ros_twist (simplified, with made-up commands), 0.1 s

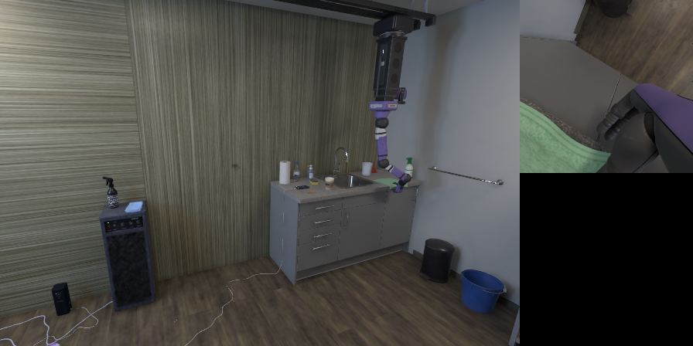R 332 37 -20, 22 93 -28, 3 -30 -95, 48, tips 12 -8 122, 21 56 121, 4 55 123, -13 56 119, -28 58 107. Base. Camera -1938 -1733 772, 38 89 -24, 92 -39 0

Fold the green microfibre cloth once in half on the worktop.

twist: {linear: {x: 0.008, y: 0.019, z: 0.000}, angular: {x: 0.00, y: 0.00, z: 0.00}}
gripper: {position: 0.046}
thumb: {thumb_x: 0.000, thumb_y: 0.000, thumb_z: 0.000}
index: {index_x: 0.001, index_y: 0.013, index_z: -0.003}
middle: {middle_x: 0.000, middle_y: 0.000, middle_z: 0.000}
ring: {ring_x: 0.000, ring_y: 0.000, ring_z: 0.000}
little: {little_x: 0.000, little_y: 0.000, little_z: 0.000}
cmd_vel: {linear: {x: 0.000, y: 0.000}, angular: {z: 0.00}}
